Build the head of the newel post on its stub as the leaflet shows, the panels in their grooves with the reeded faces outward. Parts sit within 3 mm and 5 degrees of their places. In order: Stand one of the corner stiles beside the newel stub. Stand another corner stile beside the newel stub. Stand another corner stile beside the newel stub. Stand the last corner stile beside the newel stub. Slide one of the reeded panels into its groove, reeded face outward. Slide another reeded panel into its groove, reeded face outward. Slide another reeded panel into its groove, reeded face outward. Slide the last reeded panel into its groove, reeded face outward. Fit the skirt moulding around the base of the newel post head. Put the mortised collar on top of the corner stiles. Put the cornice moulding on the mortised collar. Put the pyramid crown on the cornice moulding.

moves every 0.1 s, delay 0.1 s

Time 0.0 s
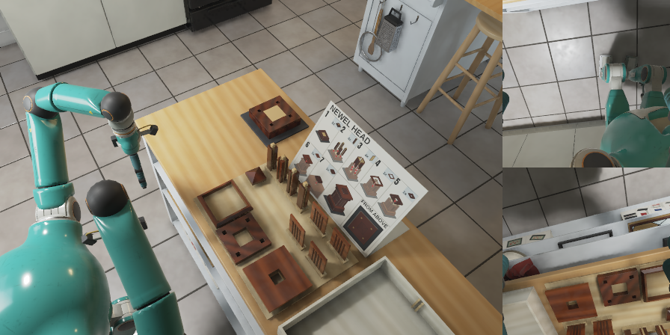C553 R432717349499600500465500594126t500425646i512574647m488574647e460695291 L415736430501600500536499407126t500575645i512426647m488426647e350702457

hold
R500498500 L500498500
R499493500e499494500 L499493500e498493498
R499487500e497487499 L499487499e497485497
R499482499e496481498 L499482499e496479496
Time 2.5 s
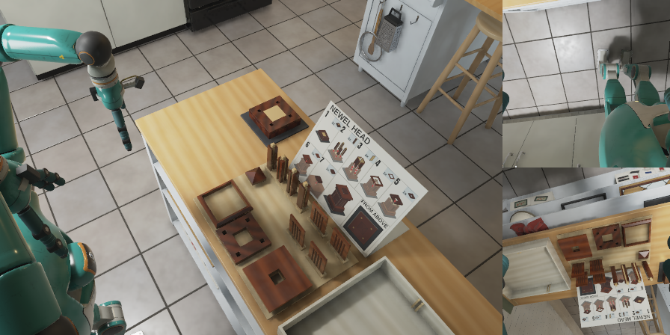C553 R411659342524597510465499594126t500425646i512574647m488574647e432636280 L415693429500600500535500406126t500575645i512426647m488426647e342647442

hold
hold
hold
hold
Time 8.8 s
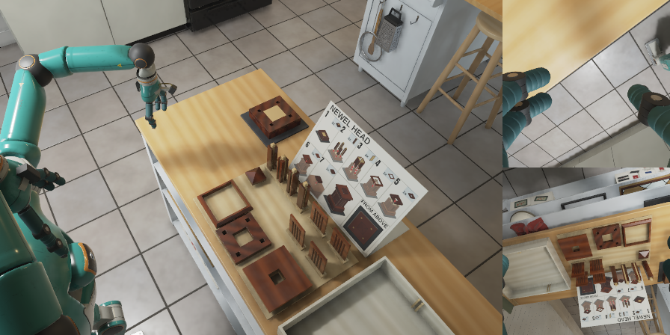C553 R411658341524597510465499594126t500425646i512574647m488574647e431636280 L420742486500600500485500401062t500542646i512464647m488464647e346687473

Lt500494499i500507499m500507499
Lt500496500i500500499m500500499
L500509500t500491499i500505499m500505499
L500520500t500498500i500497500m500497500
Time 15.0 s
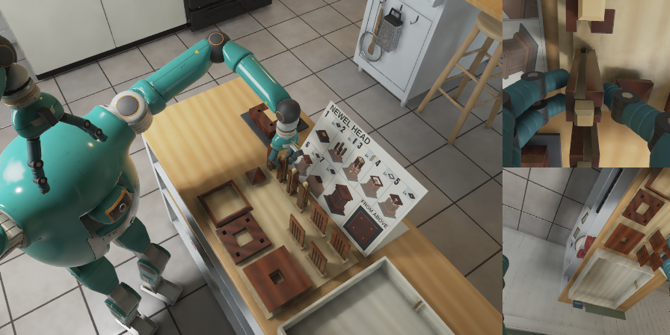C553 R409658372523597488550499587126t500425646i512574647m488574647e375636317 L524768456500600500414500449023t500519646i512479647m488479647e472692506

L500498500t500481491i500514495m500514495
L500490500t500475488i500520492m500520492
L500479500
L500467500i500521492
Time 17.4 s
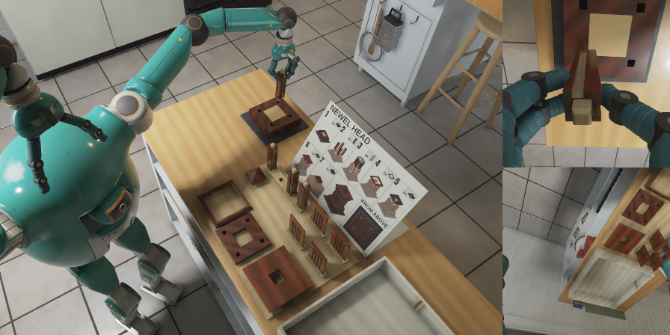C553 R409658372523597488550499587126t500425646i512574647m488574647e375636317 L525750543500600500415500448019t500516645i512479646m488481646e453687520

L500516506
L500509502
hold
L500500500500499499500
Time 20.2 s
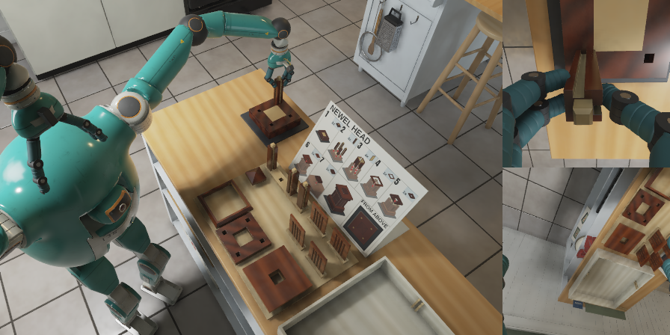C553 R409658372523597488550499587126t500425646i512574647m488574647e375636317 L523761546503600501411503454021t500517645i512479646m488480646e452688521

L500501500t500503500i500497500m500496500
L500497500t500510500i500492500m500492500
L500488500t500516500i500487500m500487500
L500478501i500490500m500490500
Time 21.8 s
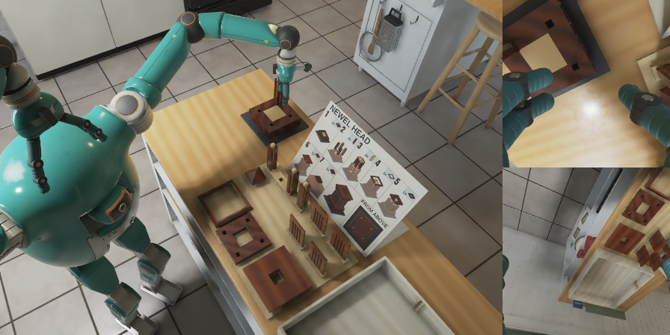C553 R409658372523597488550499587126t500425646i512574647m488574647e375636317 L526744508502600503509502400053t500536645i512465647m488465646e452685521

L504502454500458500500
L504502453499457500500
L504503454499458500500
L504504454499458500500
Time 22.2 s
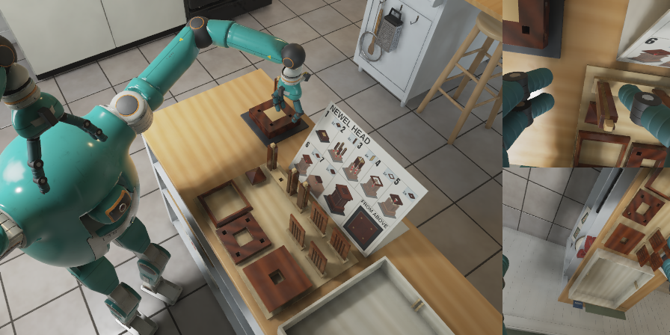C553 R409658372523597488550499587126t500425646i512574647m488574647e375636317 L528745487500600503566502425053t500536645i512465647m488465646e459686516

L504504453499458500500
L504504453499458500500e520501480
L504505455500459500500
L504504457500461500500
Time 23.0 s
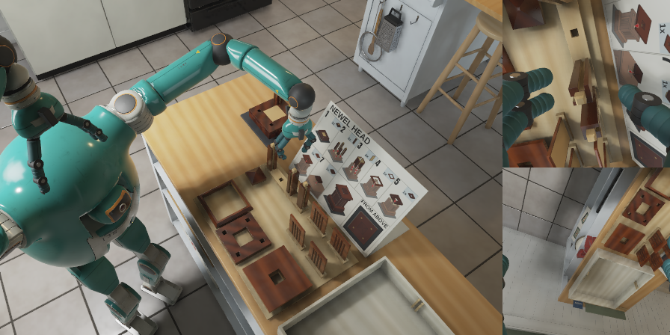C553 R409658372523597488550499587126t500425646i512574647m488574647e375636317 L532749450500600501595500530053t500536645i512465647m488465646e476689499

L501511485500486500500
L501514493500493500500
L500509499
L500503500
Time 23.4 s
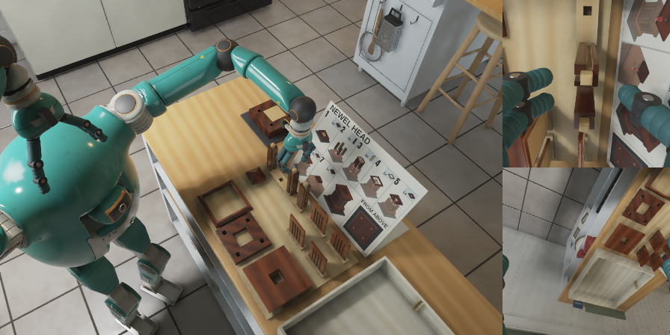C553 R409658372523597488550499587126t500425646i512574647m488574647e375636317 L532753442500600501586500551053t500536645i512465647m488465646e479691495

hold
hold
L500508500t500496500i500504500m500504500
L500515500t500495500i500505500m500505500
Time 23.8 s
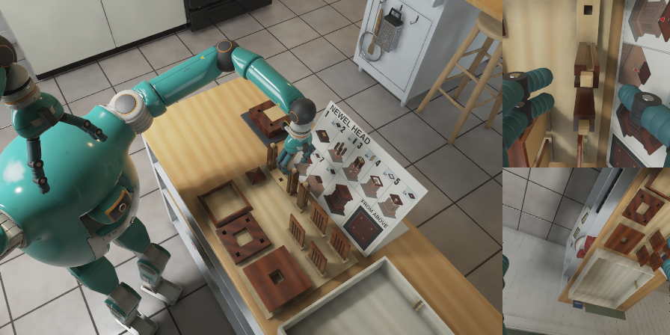C553 R409658372523597488550499587126t500425646i512574647m488574647e375636317 L532754442500600500586500551053t500536645i512465647m488465646e479691495

L501519500499501499500t500495500i500505500
L501520500t500495500i500505500m500505500
L500519501t500495500i500505500m500505500
L500517500t500495500i500505500
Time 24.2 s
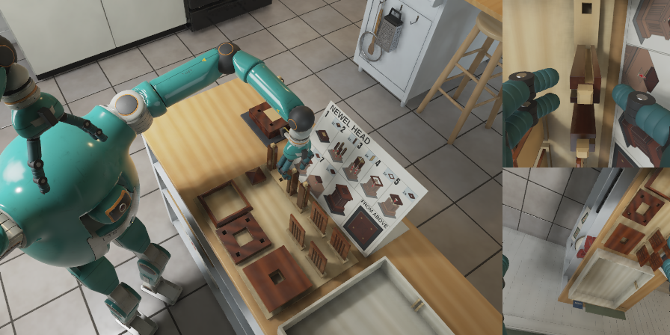C553 R409658372523597488550499587126t500425646i512574647m488574647e375636317 L533763442501600500587499550042t500530645i512471647m488471646e480694495

L500513500t500495500i500505500m500504500
L500509500t500495500i500505500m500504500
Lt500495500i500505500m500504500
Lt500495500i500505500m500504500
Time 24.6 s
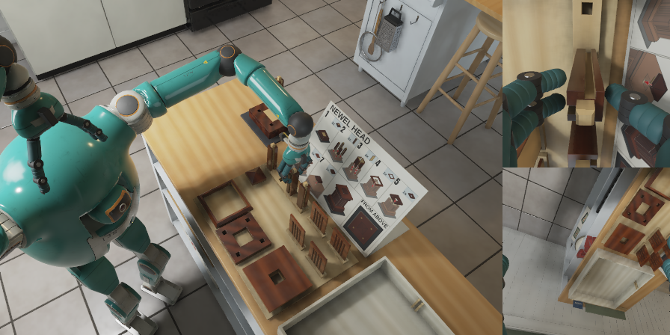C553 R409658372523597488550499587126t500425646i512574647m488574647e375636317 L533768443501600500587499550030t500524645i512476647m488476646e480696495

Lt500495500i500505500m500504500
Lt500495500i500505500m500504500
Lt500501500i500500499m500504500
Lt500498499i500502499m500501500
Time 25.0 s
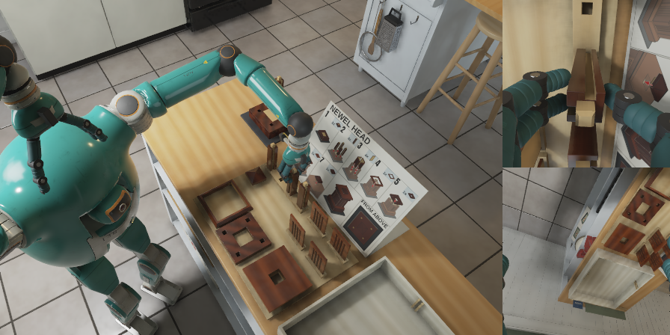C553 R409658372523597488550499587126t500425646i512574647m488574647e375636317 L533768443501600500587499550023t500520646i512480647m488479647e480696495

Lt500489496i500509497m500507498
L500499500t500479491i500516495m500513495
L500490500t500474488i500520493m500519493e499492499
L500478501e497489501
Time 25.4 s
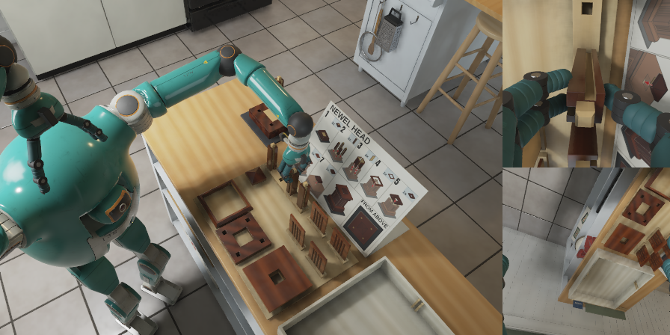C553 R409658372523597488550499587126t500425646i512574647m488574647e375636317 L533768443501600500587499550020t500518645i512481646m488480646e480696495

L500467505
L500463512i500520492
L502462528
L502467545
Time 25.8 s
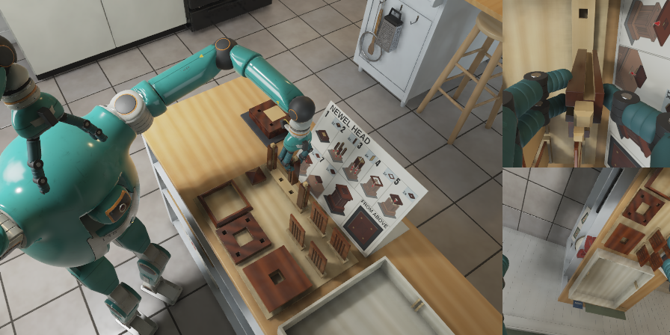C553 R409658372523597488550499587126t500425646i512574647m488574647e375636317 L533753446501600500587499550020t500518645i512481646m488481646e478691497

L502476555
L502485560
L503492563501499500500
L503497563
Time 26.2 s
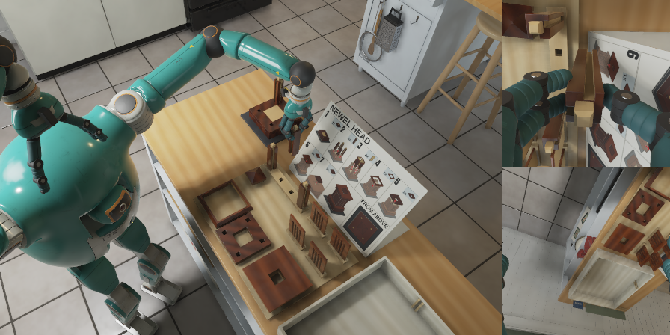C553 R409658372523597488550499587126t500425646i512574647m488574647e375636317 L534744471501600500586499550020t500518645i512481646m488481646e469688507

L503501563
L503504562500499500500
L502506561
L502508558
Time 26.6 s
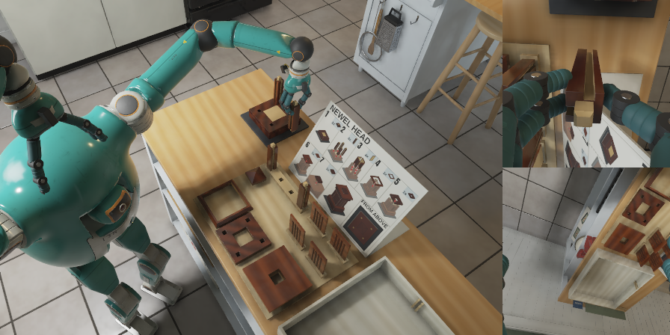C553 R409658372523597488550499587126t500425646i512574647m488574647e375636317 L535745499501600500586500551020t500518645i512481646m488481646e462687514

L503509551
L502510545
L502511537500499500500
L502513529
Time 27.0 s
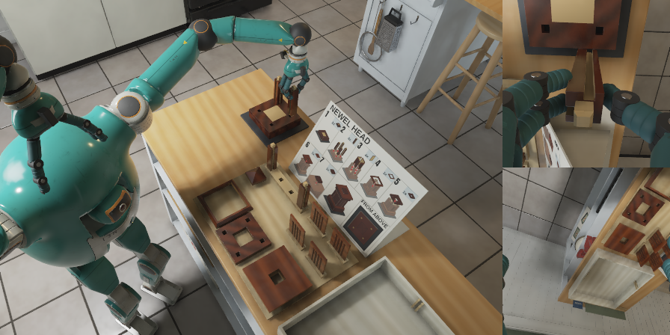C553 R409658372523597488550499587126t500425646i512574647m488574647e375636317 L535749521500600500586500552020t500518645i512481646m488481646e460688516

L501515518
L500515508
L500509502
hold
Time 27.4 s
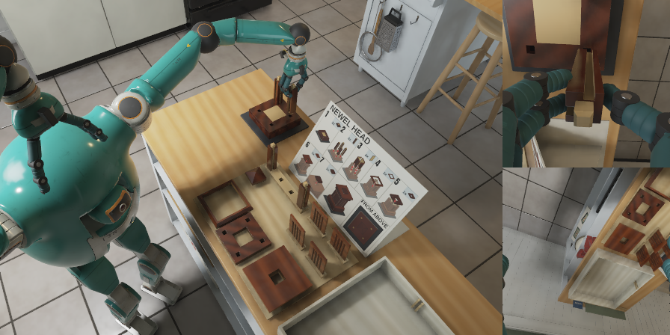C553 R409658372523597488550499587126t500425646i512574647m488574647e375636317 L535755528500600500585500552020t500518645i512481646m488481646e461690516

hold
hold
L500501501
L500503501500500501500
L500504501
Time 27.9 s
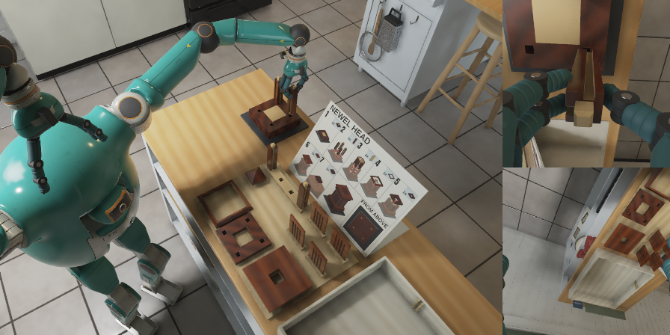C553 R409658372523597488550499587126t500425646i512574647m488574647e375636317 L535755527500600500585500552020t500518645i512481646m488481646e461690516

L500505501500499501500
L500506501
L500506500m500519492
L500506500
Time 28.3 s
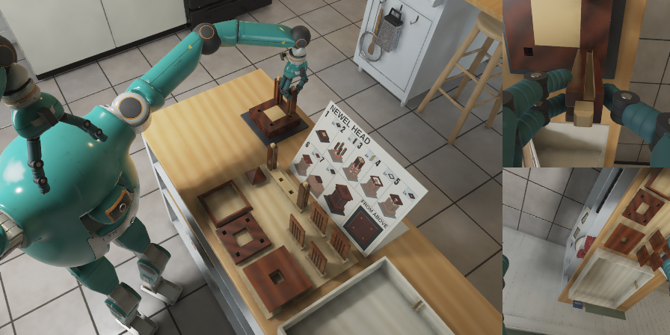C553 R409658372523597488550499587126t500425646i512574647m488574647e375636317 L535757528499600500585501553020t500518645i512481646m488481646e463691515

L500507499
L500507499
L500506500
L500504501
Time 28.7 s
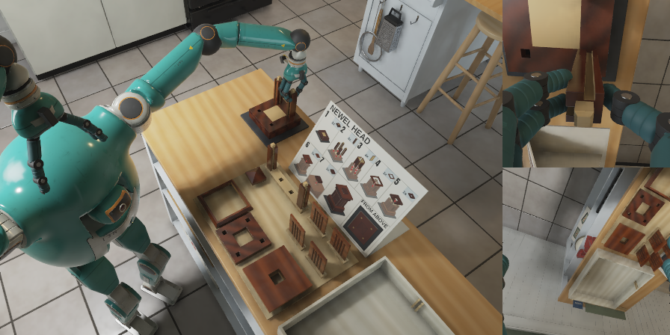C553 R409658372523597488550499587126t500425646i512574647m488574647e375636317 L535760528499600500585501553020t500518645i512481646m488481646e463691515

hold
L500500500
hold
Lt500482493i500515495m500514495
L500501500t500494498i500505499m500505499
Lt500501500i500499500m500499500
Lt500502500i500498500m500498500
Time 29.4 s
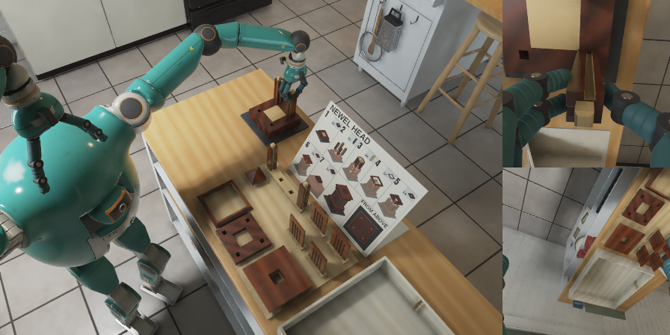C553 R409658372523597488550499587126t500425646i512574647m488574647e375636317 L535761528499600500585501553021t500519645i512480647m488480646e463692515

Lt500503500i500497500m500497500
Lt500504500i500496500m500496500
L500498500t500513500i500489500m500488500
L500489500t500514500i500488500m500488500
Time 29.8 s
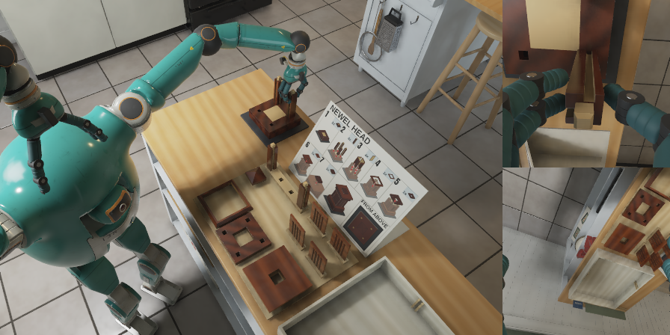C553 R409658372523597488550499587126t500425646i512574647m488574647e375636317 L535761528499600500585501553029t500523645i512476647m488476646e463692515

L500479500
L500471500
L499466497
L494470482i500499500
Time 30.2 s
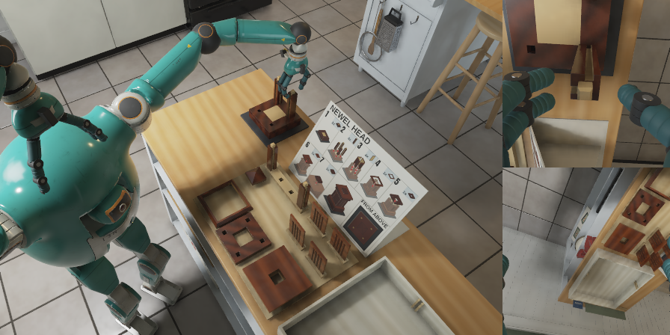C553 R409658372523597488550499587126t500425646i512574647m488574647e375636317 L535751528499600500585501553052t500535645i512466647m488466646e462690515

L488480464500501500500
L483490453
L480497447
L480502444500500500500
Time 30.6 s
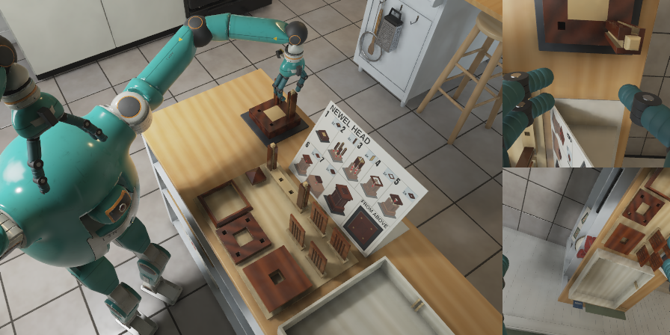C553 R409658372523597488550499587126t500425646i512574647m488574647e375636317 L530744511500600500585500552053t500536645i512465647m488465646e456686518

L481504445500501500500
L482506447
L483507451
L485508456
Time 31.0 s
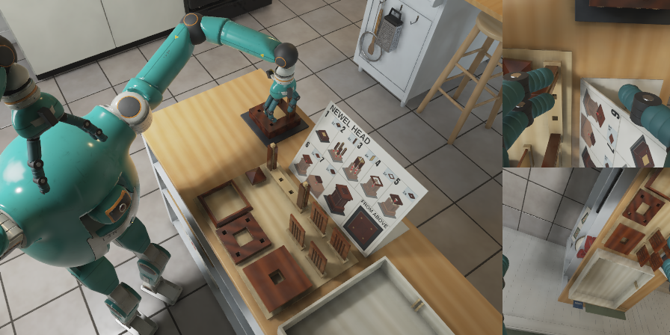C553 R409658372523597488550499586126t500425646i512574647m488574647e375636317 L522746488501600501586499551053t500536645i512465647m488465646e454685519

L487508462
L489510469500501500500
L491511475
L495513485
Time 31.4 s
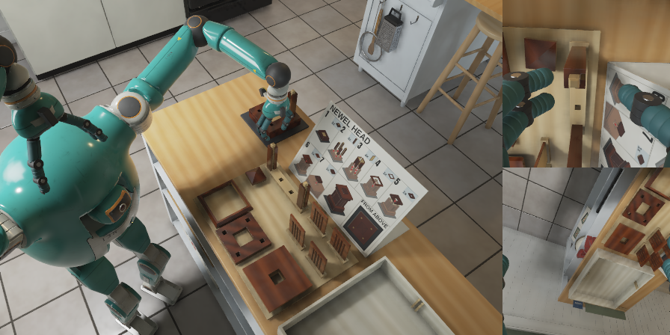C553 R409658372523597488550499587126t500425646i512574647m488574647e375636317 L517750472501600501586499551053t500536645i512465647m488465646e457686517

L498514494
L500509499
hold
L500500500
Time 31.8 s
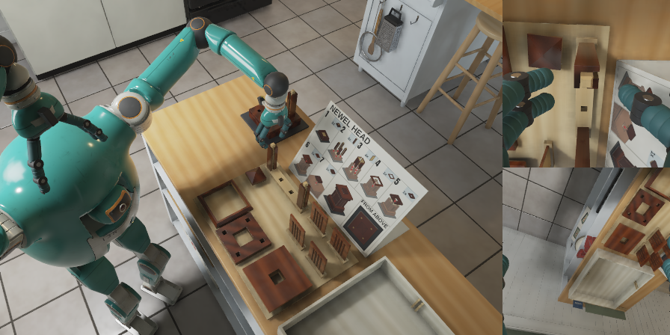C553 R409658372523597488550499587126t500425646i512574647m488574647e375636317 L516754469501600501586499551053t500536645i512465647m488465646e459687517

hold
L500501500t500496500i500504500m500504500
L501507500t500495500i500505500m500505500
L501514500i500505500
L501520500499500500500t500495500i500505500m500505500
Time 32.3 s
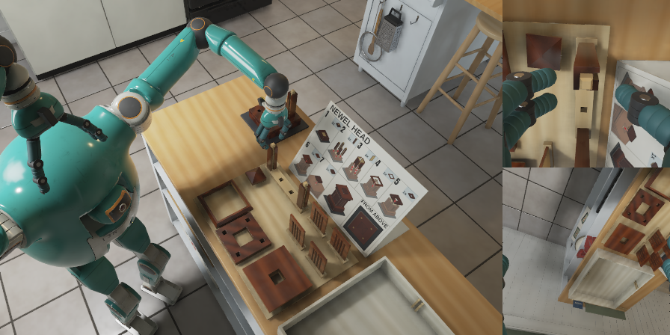C553 R409658372523597488550499587126t500425646i512574647m488574647e375636317 L516756469501600501586499551046t500532645i512469647m488469646e459687517

L501521499t500495500i500505500m500505500
L500520500t500495500i500505500m500505500
L500516500t500495500i500505500m500505500
L500513500t500495500i500505500m500505500
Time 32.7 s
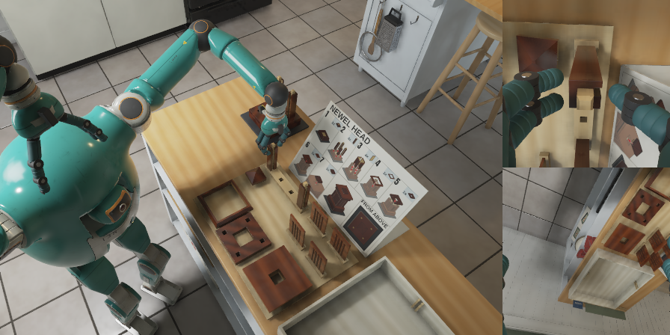C553 R409658372523597488550499587126t500425646i512574647m488574647e375636317 L516765469501600500586500551036t500527645i512474647m488474646e460688516

L500509500t500495500i500505500m500505500
Lt500495500i500505500m500505500
L500501500t500495500i500505500m500505500
Lt500495500i500506500m500505500
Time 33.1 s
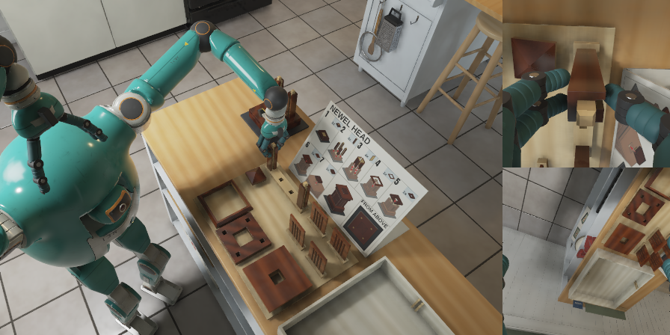C553 R409658372523597488550499587126t500425646i512574647m488574647e375636317 L516768469501600500586500551024t500521645i512479647m488479646e461689516

Lt500499500i500502500m500501500
Lt500490496i500508497m500507497
Lt500481492i500515494m500514495
Lt500474487i500520491m500519492
L500498500t500476488i500519492
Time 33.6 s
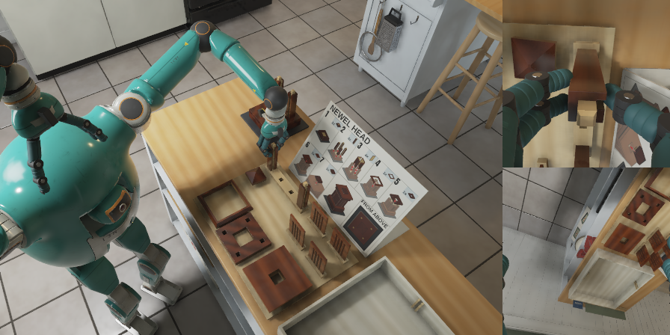C553 R409658372523597488550499587126t500425646i512574647m488574647e375636317 L516768469501600500586500551021t500519645i512482647m488481646e461689516

L500489500t500478490i500516494m500518493
L500478502t500484493i500512496m500515495
L500472514
L501469528500502500500t500482493i500514495
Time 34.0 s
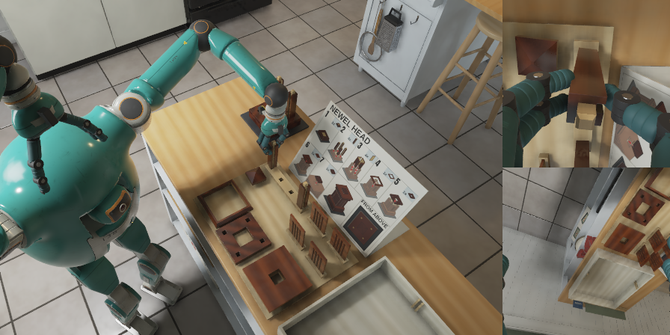C553 R409658372523597488550499587126t500425646i512574647m488574647e375636317 L516763469501600500586500551019t500518645i512483646m488481646e460688516

L501469542500503500500t500480491i500516494m500518493
L501468551500503500500
L501469556500503500500
L501470558501504500500
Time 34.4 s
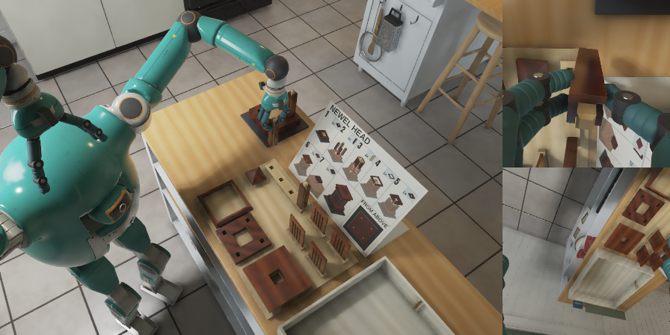C553 R409658372523597488550499587126t500425646i512574647m488574647e375636317 L517750486501600500588499548019t500518645i512483646m488481646e450683521

L502470560501504500500e484497507
L502471559500503500500
L502472557500503500500t500478491m500519493
L501474556501503500500t500476489i500518493m500520492
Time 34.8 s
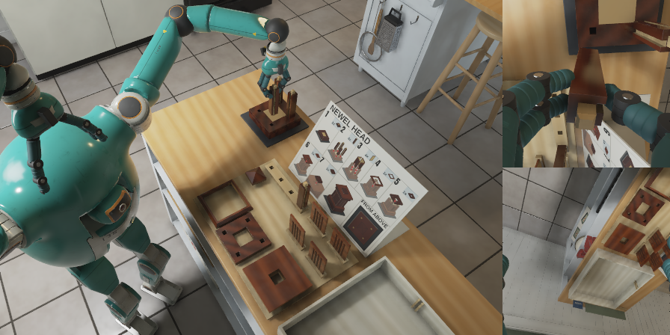C553 R409658372523597488550499587126t500425646i512574647m488574647e375636317 L517736512501600499590499543019t500518645i512483646m488481646e443681524

L501476552501503500500
L502479546501503500500m500521492
L502482538501503500500
L502485532
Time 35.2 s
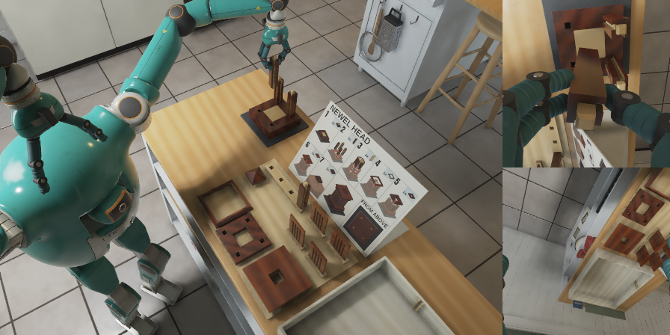C553 R409658372523597488550499587126t500425646i512574647m488574647e375636317 L517726535501600500592500539019t500518645i512483646m488481646e444681523

L501488525501501500500
L501492518501501500500
L501496510
hold
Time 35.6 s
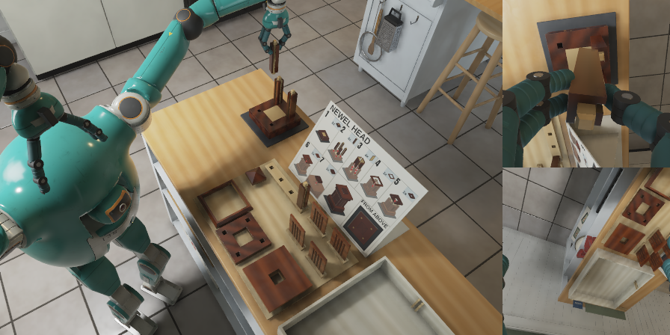C553 R409658372523597488550499587126t500425646i512574647m488574647e375636317 L517721546500600500593500537019t500518645i512483646m488481646e450682521

hold
hold
hold
B504496504
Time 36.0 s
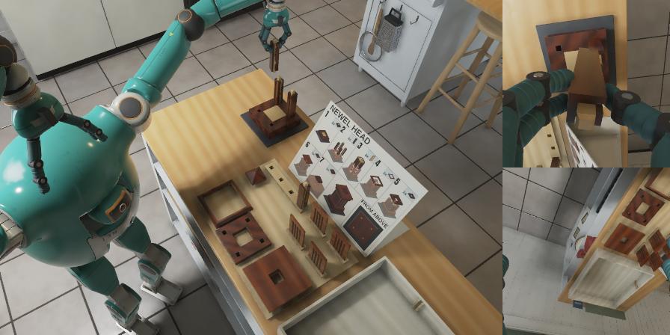C553 R409658372523597488550499587126t500425646i512574647m488574647e375636317 L517720547500600500593500537019t500518645i512483646m488481646e450682520

B511489510
B520481517
B527475523
B531471527
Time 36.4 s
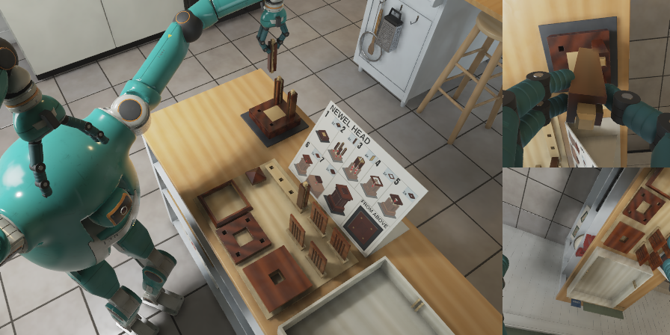C553 R412658369523596488548499588126t500425646i512574647m488574647e379636312 L515721546500600500592500540019t500518645i512483646m488481646e449682517

B533469530
B533470530
B531471528
B527475523
